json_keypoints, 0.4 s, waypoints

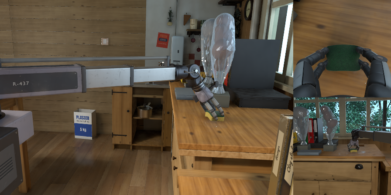R 530 -843 28, 13 -55 -82, -97 -24 1, 68, tips 19 -41 147, 18 43 147, -18 44 146, -18 -40 147. Camera -643 -578 376, 97 6 -23, 7 -100 2
{"arm": {"points": [514.8, -776.6, 127.1, 573.1, -832.5, 28.0, 487.5, -853.4, 28.6], "thumb": [18.6, -41.3, 146.7], "index": [18.4, 42.9, 146.9], "middle": [-18.4, 44.3, 146.4], "ring": [-18.4, -40.1, 147.1]}}

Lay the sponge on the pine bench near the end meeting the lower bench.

{"arm": {"points": [523.7, -777.9, 126.8, 581.7, -834.1, 28.0, 497.8, -854.6, 28.3], "thumb": [18.7, -41.9, 146.8], "index": [18.4, 40.1, 146.8], "middle": [-18.4, 33.7, 146.4], "ring": [-18.4, -36.9, 146.2]}}
